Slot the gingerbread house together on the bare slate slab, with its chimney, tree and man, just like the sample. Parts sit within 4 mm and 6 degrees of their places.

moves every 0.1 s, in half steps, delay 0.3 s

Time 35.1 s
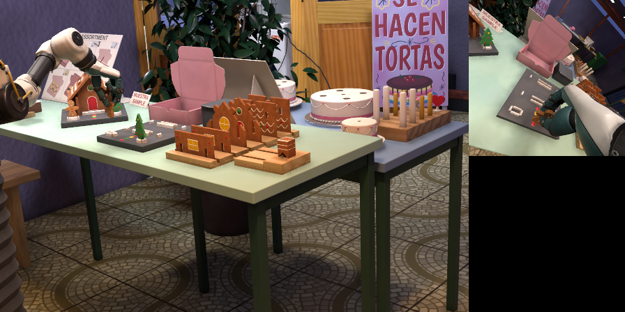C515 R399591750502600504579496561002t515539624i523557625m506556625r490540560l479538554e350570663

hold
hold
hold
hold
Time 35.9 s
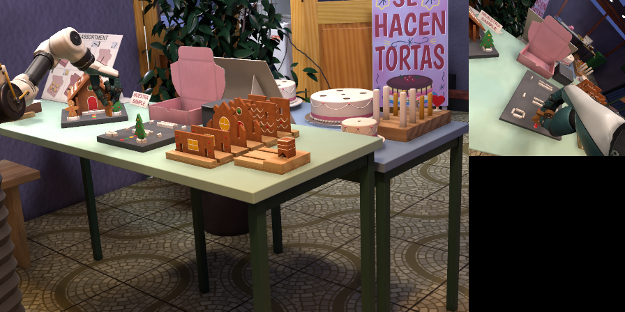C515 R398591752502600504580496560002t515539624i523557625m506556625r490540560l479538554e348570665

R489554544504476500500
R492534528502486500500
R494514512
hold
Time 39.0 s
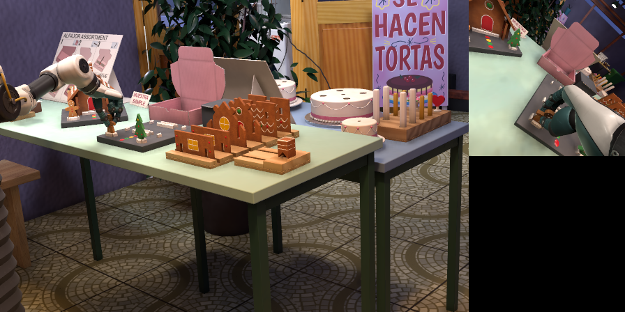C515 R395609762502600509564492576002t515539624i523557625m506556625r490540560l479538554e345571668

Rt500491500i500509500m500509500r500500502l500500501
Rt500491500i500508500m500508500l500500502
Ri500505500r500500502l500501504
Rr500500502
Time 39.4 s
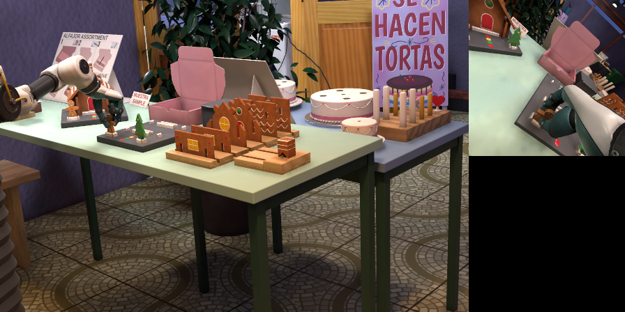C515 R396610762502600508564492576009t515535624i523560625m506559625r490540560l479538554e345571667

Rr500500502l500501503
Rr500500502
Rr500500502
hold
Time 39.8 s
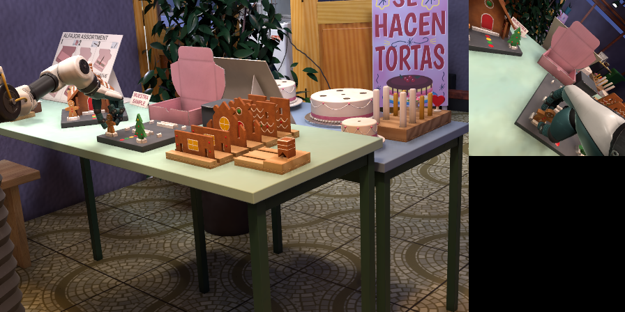C515 R395610762502600508564492576024t515527624i523566625m506566625r490540564l479539558e344571667

hold
R498466498t500496500i500504500m500504500
R502440494
R528436482498502498500
R559450469494502496500
R583464461490502492500
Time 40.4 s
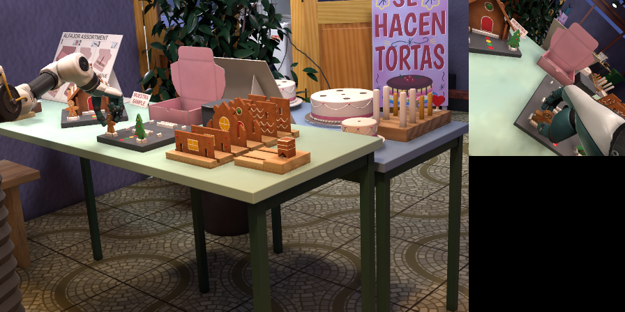C515 R396606762502600509564492576028t515525624i523569625m506568625r490540565l479539559e345571667

R593476460490502492500
R595480458490504492500
R593480458490504492500
R593480460490502492500
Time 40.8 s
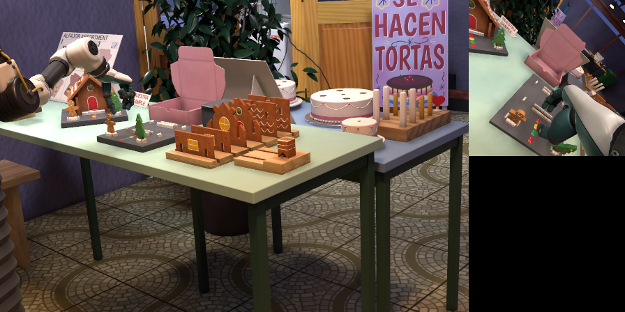C515 R411596754507600503565493576032t515523624i523570625m506570625r490540565l479539559e363566661

R593480460490502492500
R593480458490502492500
R593480458490502490500
R595480458490504490500
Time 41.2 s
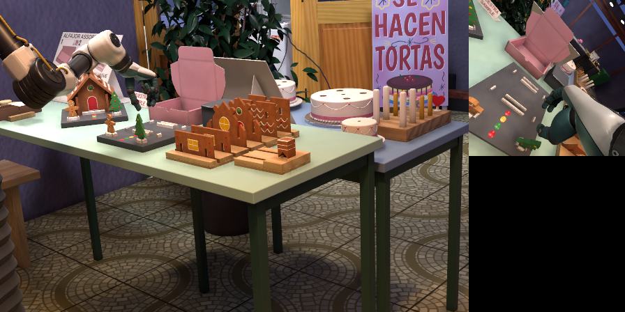C515 R429593746511599497566495575032t515523624i523570625m506570625r490540565l479539559e377557655

R593480458492504492500
R593480460492502492500
R593480460490502490500
R593480458490504490500
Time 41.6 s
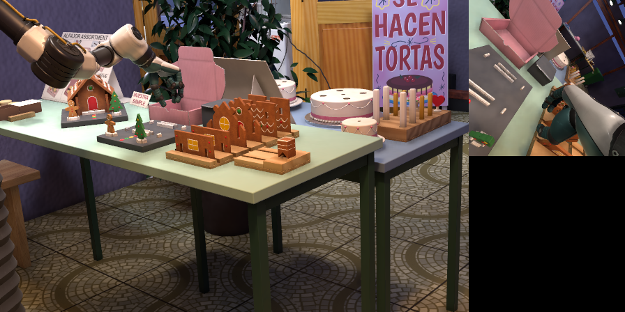C515 R448590737517598490567496574032t515523624i523570625m506570625r490540565l479539559e391545649

R593480460490502492500
R593480460490502492500
R585482461492502492500
R554486475494502494500
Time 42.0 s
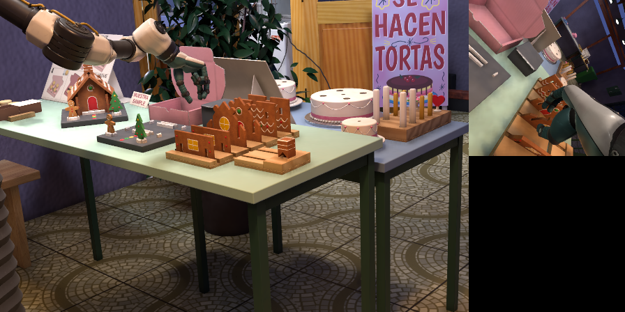C515 R468587728522596483569497573032t515523624i523570625m506570625r490540565l479539559e399534648

R520492488
hold
R496496500500500498500
hold
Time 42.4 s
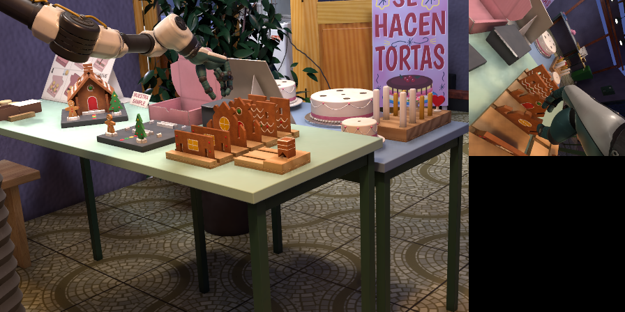C515 R483584721526594478569498572032t515523624i523570625m506570625r490540565l479539559e402531652

hold
R504524494t500504500i500495500m500496500
R510546488500500498500
R510550486t500504500i500495500m500496500
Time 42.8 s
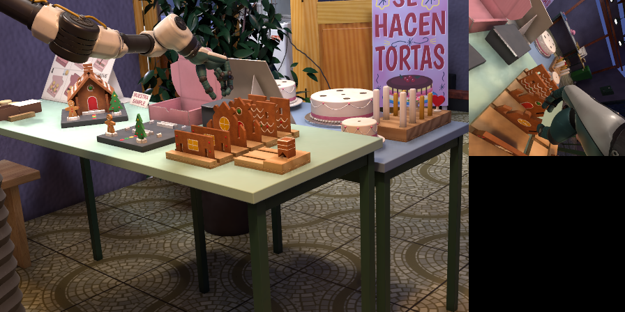C515 R483584721526594478569497572032t515523624i523570625m506570625r490540565l479539559e402531652

R508532492t500503500i500495500m500496500
R502514496t500503500i500495500m500496500
R498502498t500503500i500495500m500496500
Rt499503500i500495500m500496500
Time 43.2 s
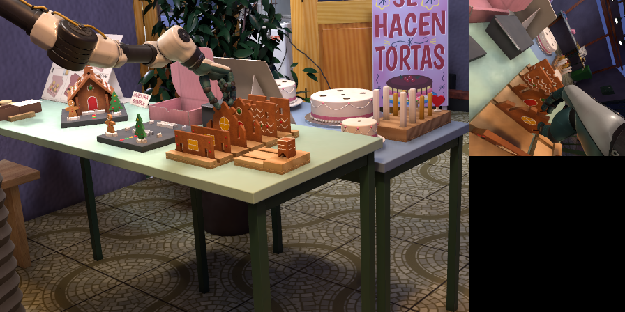C515 R485592719527594478569497572023t515527624i523565625m506566625r490540565l479539559e400536655

Rt499503500i500494500m500496500
Rt500503500i500494500m500496500
Rt500504500i500494499m500495500
Rt500504500i500495499m500495500
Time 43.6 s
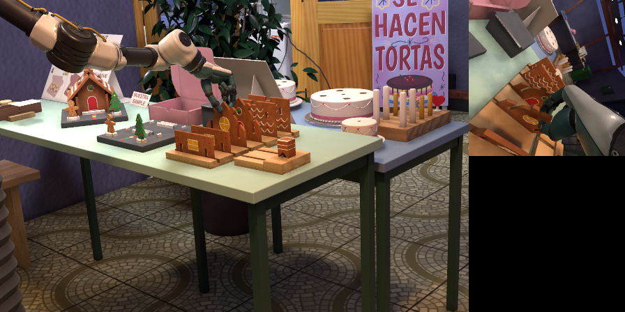C515 R486594719527594478569497572014t515531624i523558626m506561625r490540565l479539559e399537656

Rt500499500i500499500m500495500
Rm500495500
Rt501506499i499497499m500499499
Rt502518495i498492497m500496497r500501498l500500498
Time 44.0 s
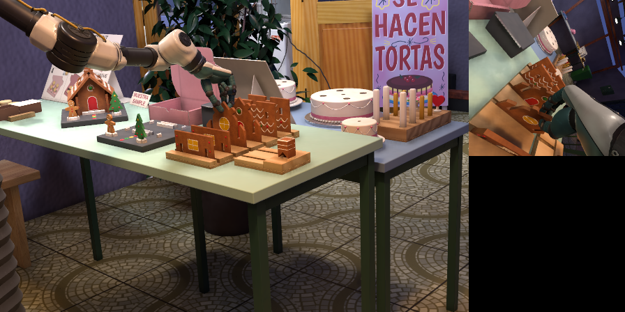C515 R486594719527594478569497572006t515533624i524554626m506555625r490540565l479539559e399537656

Rt503526491i497489495m499492495r500500497
Rt503525490i497487494m499490494r500500497l501500497
Rt503525490i497486494m499488494r500500497
R496494500r500500497l501501498
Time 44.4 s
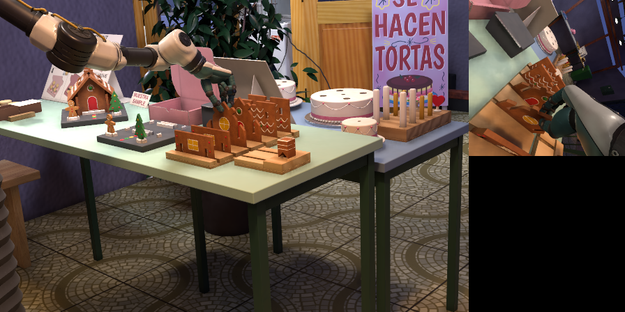C515 R486594719527594478569497572003t515535624i524553626m507554625r490540564l479539558e399537656

Rr500500497l501501498
Rm498489494r500500497l500500498
Rl500500498
hold
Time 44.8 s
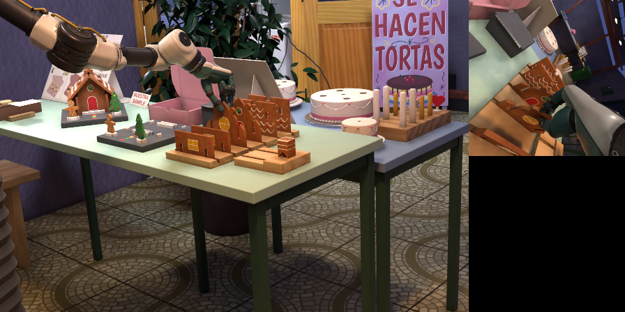C515 R486594719527594478569497572002t516535624i524552625m507553625r490540560l479540555e399537655

Rr500501498l500501498
Rl501498501
hold
hold
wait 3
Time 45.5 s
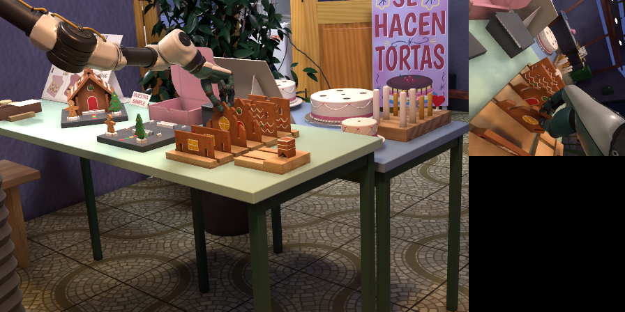C515 R486594719527594478569497572002t515536624i524552625m506553625r491541557l479538554e399537655

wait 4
R498486500
R498474500
R496464500
R496462498
R496472498
hold
hold
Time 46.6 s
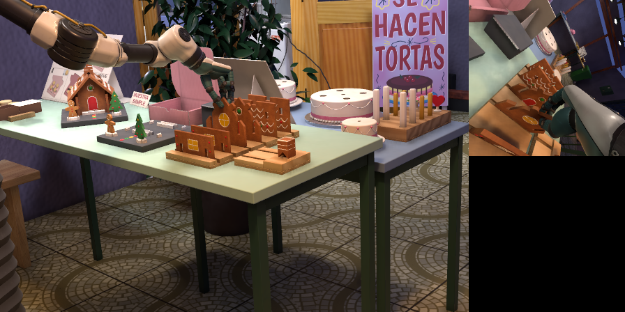C515 R486589719527594478569497572002t515535624i524552625m506553625r491541557l479538554e401533653

R498494502
hold
R484492518
R461490545
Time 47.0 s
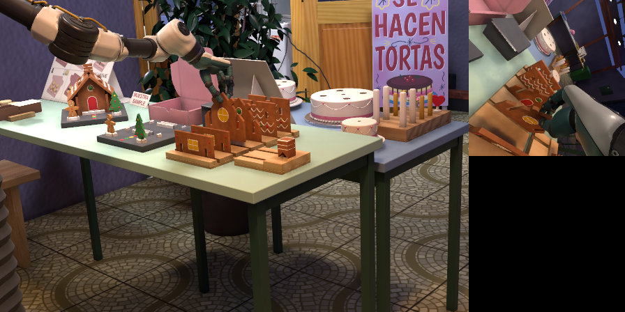C515 R485587719527594478569497572002t515535624i524552625m506553625r491541557l479538554e402532652

R443486571
R435484579500502500500
R435482581
R437484579
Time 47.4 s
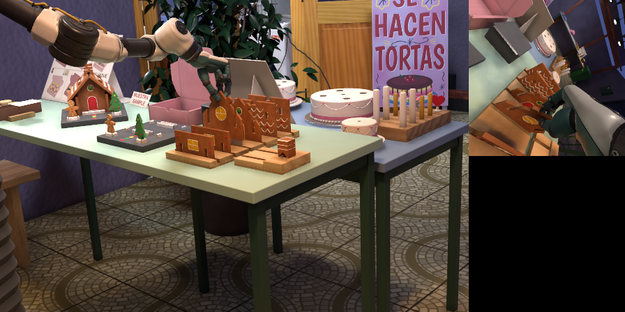C515 R483586723527594478569497572002t515535624i524552625m506553625r491541557l479538554e401534654

R437486581
R437490579
R435492579500502500500
R437494577
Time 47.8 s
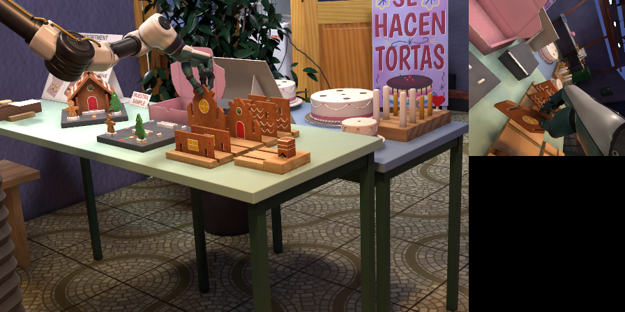C515 R468583741527594478570497571002t515535624i524552625m506553625r491541557l479538554e392547670

R435494579
R435496579
R437496579
R437496577500502500500
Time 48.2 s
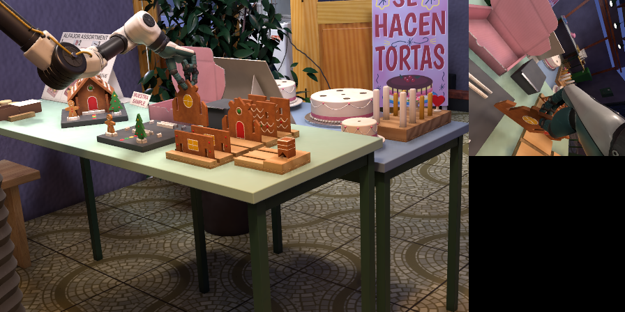C515 R457583755526594478571497571002t515535624i524552625m506553625r491541557l479538554e384552683

R441500571
R449510559
R467512537
R484506518
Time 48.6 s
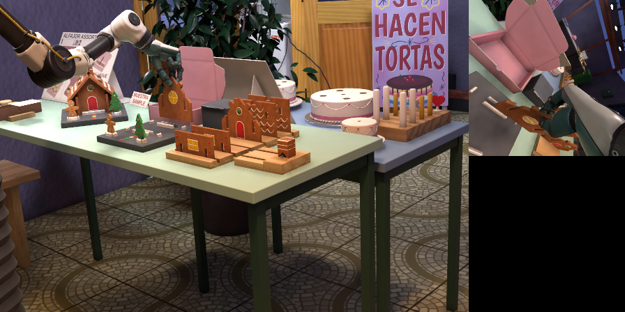C515 R445582772526594478571497571002t515535624i524552625m506553625r491541557l479538554e373554700

R494498504
hold
hold
hold
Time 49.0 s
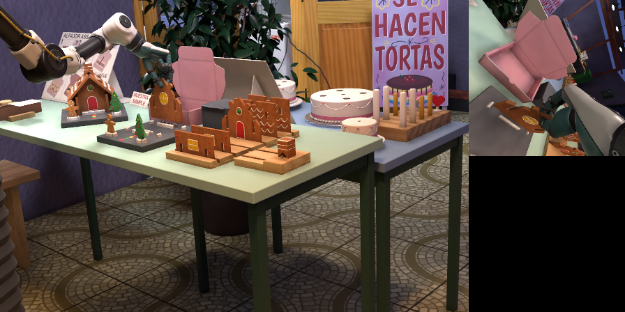C515 R438585781526594477571497570002t515535624i524552625m506553625r491541557l479538554e366553708

R494498498500500498500
R494500498
R496504498500500498500
R498506498
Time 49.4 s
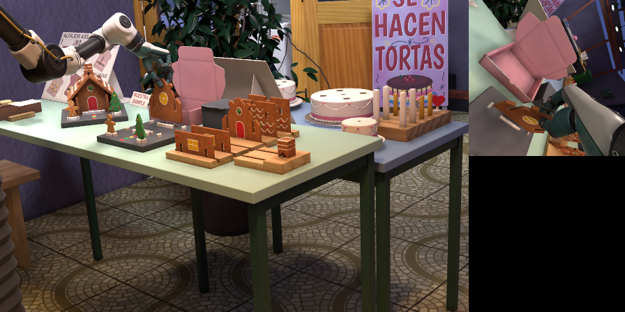C515 R438585781526594478571497570002t515535624i524552625m506553625r491541557l479538554e366553708

R498508498
R498508498
R498508498
R496508498
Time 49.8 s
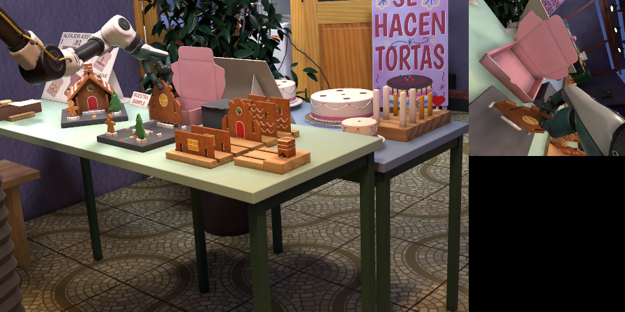C515 R437587781527594478571496570002t515535624i524552625m506553625r491541557l479538554e365553708

R496508498
R496508498
R498508500
R498508500
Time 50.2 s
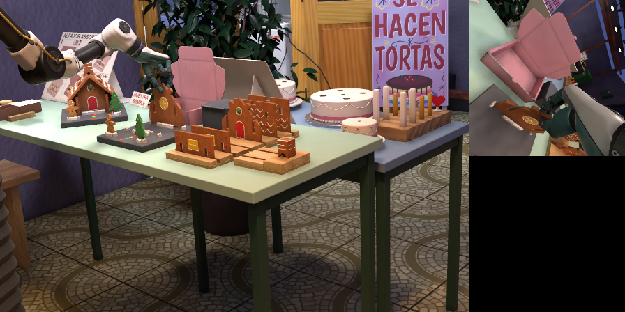C515 R437589781527594477571496570002t515535624i524552625m506553625r491541557l479538554e365554707

hold
R496496500
hold
hold
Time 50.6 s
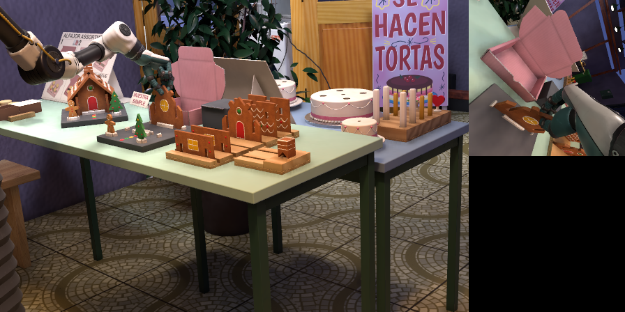C515 R438591781528593478571496570002t514536624i524552625m506553625r491541557l479538554e365554707

hold
hold
hold
Rt503520492i497489495m499491495
Rt501508498i499496499m500496499
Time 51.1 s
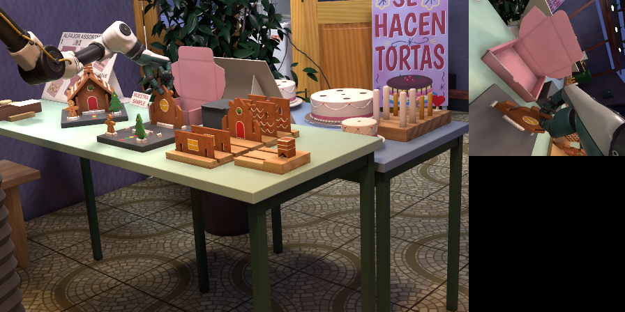C515 R437591781527594477571496570002t515535624i524552625m506553625r491541557l479538554e365554707

Rt500499500i500501500m500501500
Rt500497500i500503500m500503500
Rt500496500i500505500m500505500
Rt501489500i500514500m500514500r500499502l500500502
Rt501492500i499513500m500511500r500499506
Rt501497500i499508500l500501504
Rt500501500
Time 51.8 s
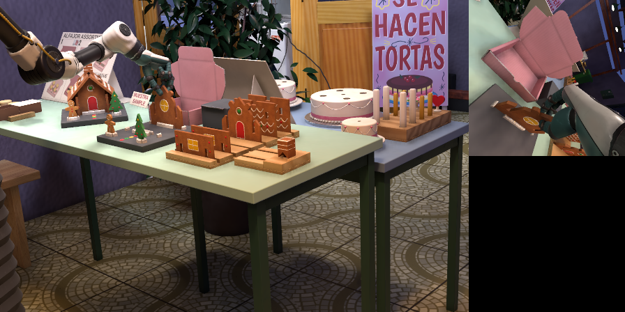C515 R437591781527594477571496570009t514532624i525555625m506556625r491541557l479538554e365554707

Rr500500502l500501503
Rm501500500r500500502
hold
Rr499500502
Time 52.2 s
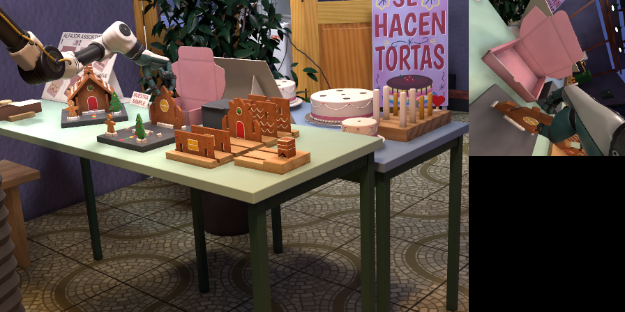C515 R437591781527594477571496570027t515525625i524567626m506567625r491540563l479539558e365554707

Rr499501501
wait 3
R488468506t500497500i500503500m500503500
R486442508
R508438488t500498500
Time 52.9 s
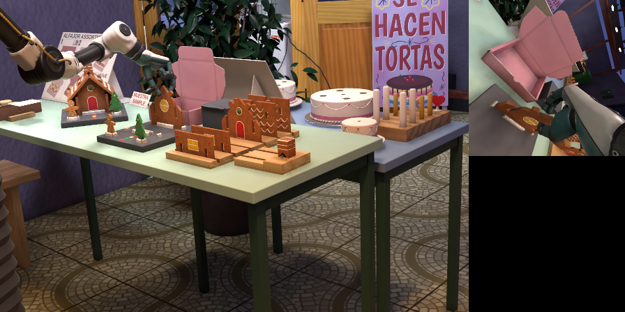C515 R437591781527594477571496570026t515526625i524567626m507567625r490540566l479539559e365554707

R541460459
R569480437
R579494429
R581500425500498502500
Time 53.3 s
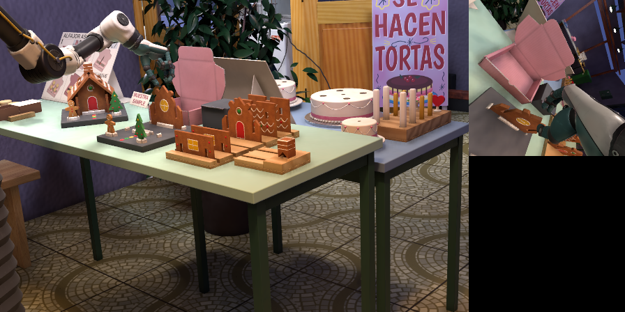C515 R438582780527594478571496570032t515523625i524570626m507570625r490540566l479539559e366553708

R581500425
R581500427
R579500427
R579500425500498500500
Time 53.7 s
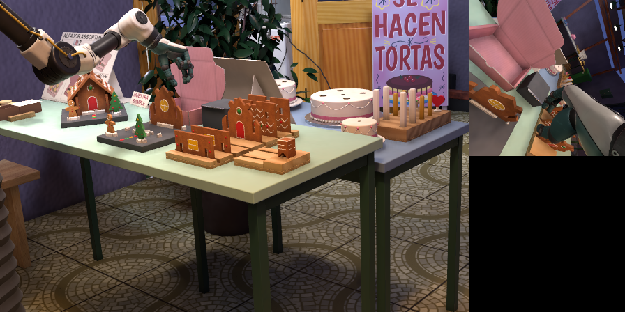C515 R455581766527594478570497571032t515523625i524570626m507570625r490540566l479539559e378552697

R581500425
R583500425
R583500425
R581500427500498500500
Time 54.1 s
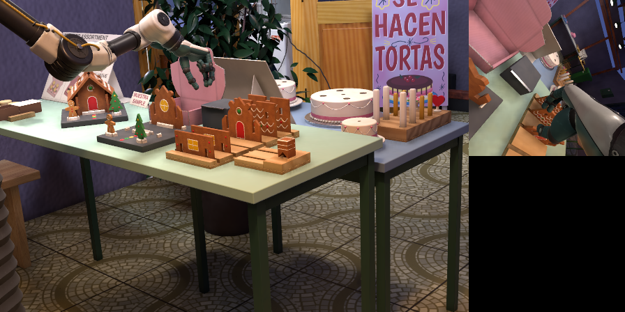C515 R472582751527594478570497572032t515523625i524570626m507570625r490540566l479539559e389547685

R573500431
R547496455
hold
R500494498
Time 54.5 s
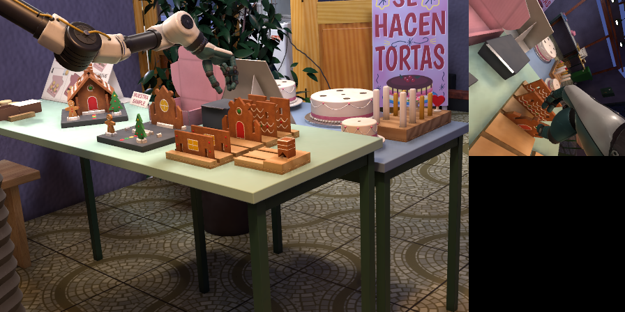C515 R489583736526594478569498572032t515523625i524570626m507570625r490540566l479539559e397540678

R496496500
hold
hold
hold
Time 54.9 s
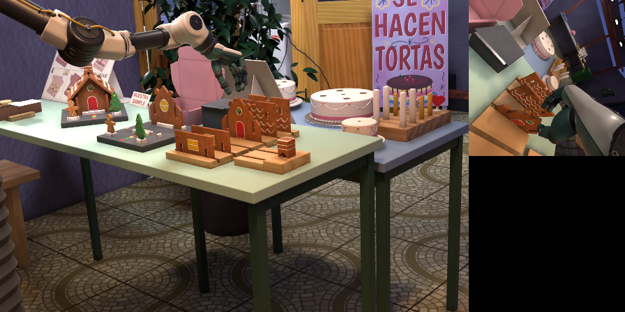C515 R494583732526594478569497572032t515523625i524570626m507570625r490540566l479539559e400536677

hold
R506522492502500500500t500506500i500494500m500495500
R512546486
R512552486t500506500i500494500m500495500
R508534492t500505500i500494500m500495500
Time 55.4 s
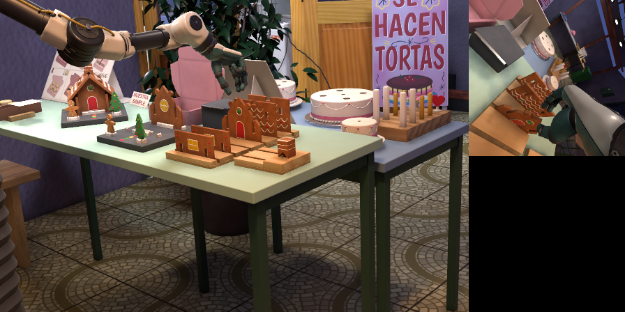C515 R493584732526594478569497572032t515523625i524570626m507570625r490540566l479539559e400537677

R502516494t500505500i500494500m500495500
Rt500505500i500494500m500495500
Rt500505500i500493500m500495500
Rt500505500i500493500m500495500
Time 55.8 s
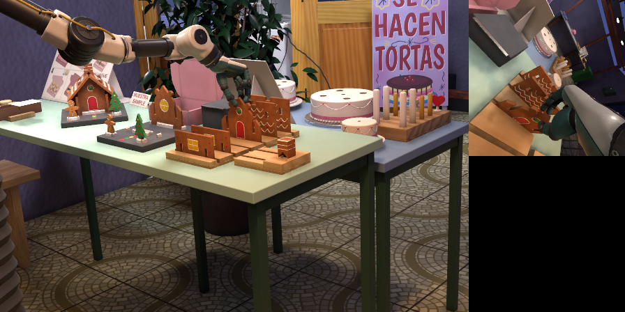C515 R497593730526594479569497572018t515530625i524563626m507564625r490540566l479539559e399537682

Rt500506500i500493499m500495500
Rt500501499i499498499m500495500
Rm500494500
Rt501514496i498492498m499496498r500500499l500500499
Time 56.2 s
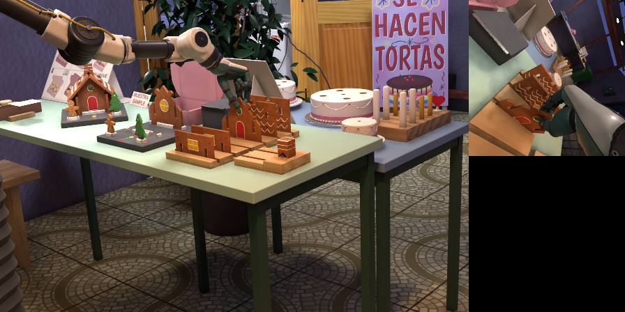C515 R497594730526594479569497572005t515535625i525555627m507556625r490540566l479539559e399537683

Rt502525492i497488496m499493495r500500497l500500497
Rt503531487i496485494m499490493l501500497
Rt503529488i496484493m499488493r500500497
Rr500500497l501501498
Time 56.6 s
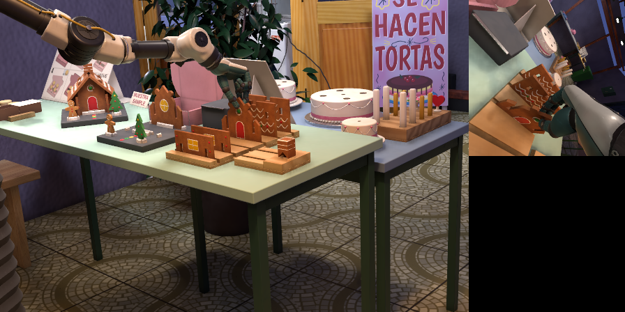C515 R497594730526594479569497572004t515534625i524554626m507554626r490540565l479539559e399537683

Rl501501498
Rr500500497l500500498
Rl500500498
Rr500501497l500500498
hold
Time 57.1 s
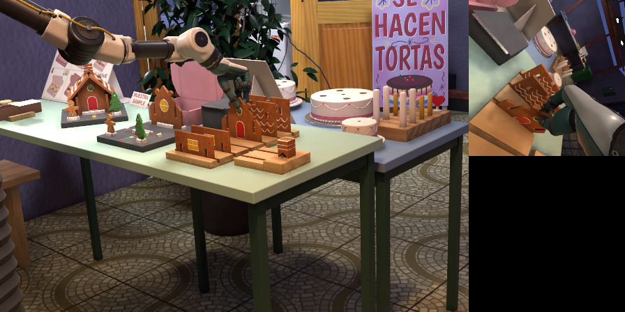C515 R497594730526594479569497572002t515537625i524554626m508554625r490540561l479540555e399537683

Rr500501498l500501498
hold
hold
Ri497488495r500501499l501498502
hold
hold
Rt503527488l501499502
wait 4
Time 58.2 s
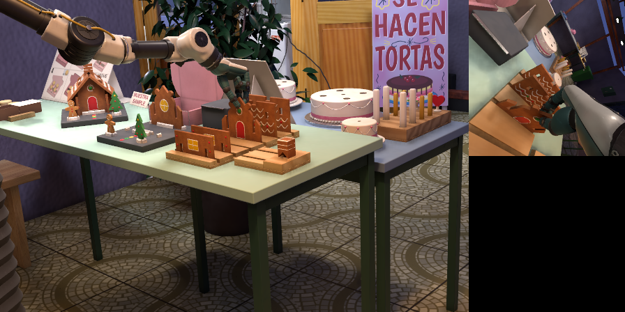C515 R497594730526594479569497572002t515538625i524554626m508555625r490542556l479538554e399537683

hold
R494484498
R494474498
R496462498
R496460496
R498468498
R496486498
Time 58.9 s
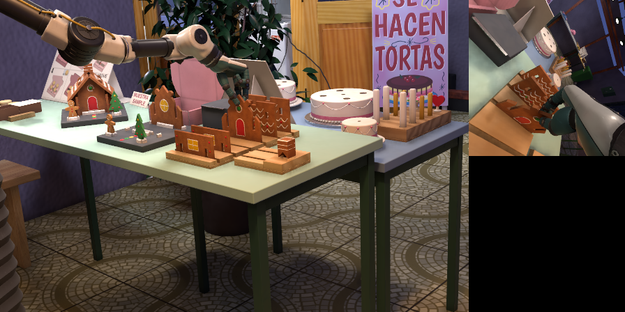C515 R496591730526594479569497572002t515538625i524554626m508555625r490542556l479538554e399537681

hold
hold
hold
R458490515
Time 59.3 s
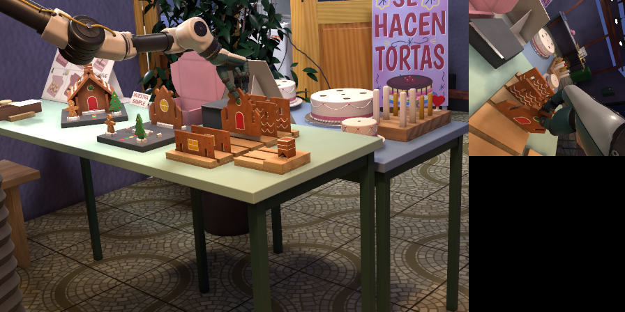C515 R497587730526594479569497572002t515538625i524554626m508555625r490542556l479538554e400536679

R419484531
R395484540
R397482538502502500500
R397486540
R399486542
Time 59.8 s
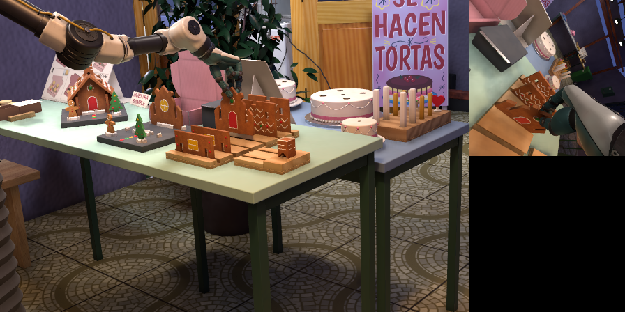C515 R489586733526594479569497572002t515538625i524554626m508555625r490542556l479538554e398539673

R399488542
R399490542
R399494542
R399496542
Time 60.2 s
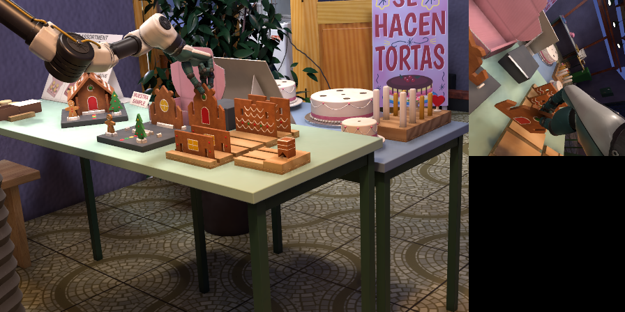C515 R469584741527594479570496572002t515538625i524554626m508555625r490542556l479538554e393545668

R399496542502502500500
R399496542
R399496542
R401498540
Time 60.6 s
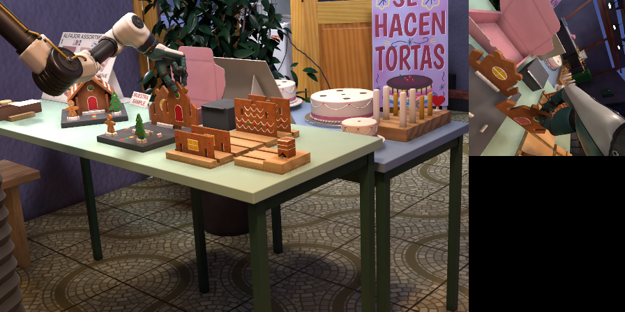C515 R449583750526594479570496572002t515538625i524554626m508555625r490542556l479538554e383555672

R415506535
R434514527
R462512515
R484504506
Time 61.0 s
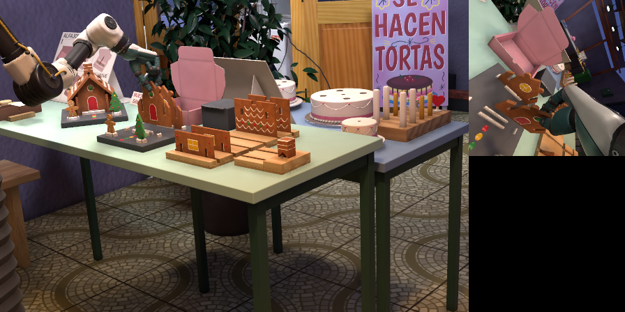C515 R429583758527594480570495571002t515538625i524554626m508555625r490542556l479538554e366563682

hold
hold
hold
hold
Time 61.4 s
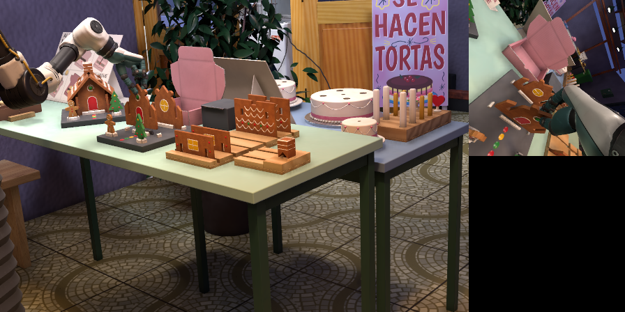C515 R420585762526594480570495571002t515538625i524554626m508555625r490542556l479538554e357566686

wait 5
R498498500502500500500
hold
R498502500502502500500
R498506498
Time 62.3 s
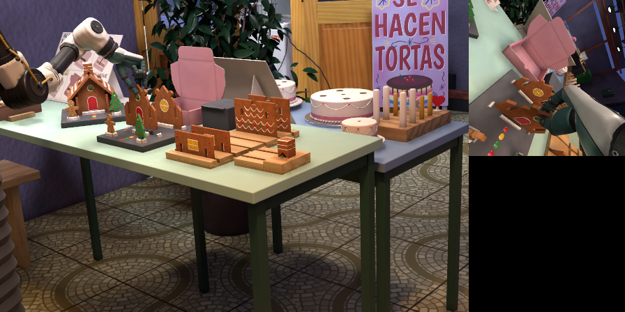C515 R420585762526594480570495571002t515538625i524554626m508555625r490542556l479538554e357566686

R496508498
R496508500
R496508500
R498508500
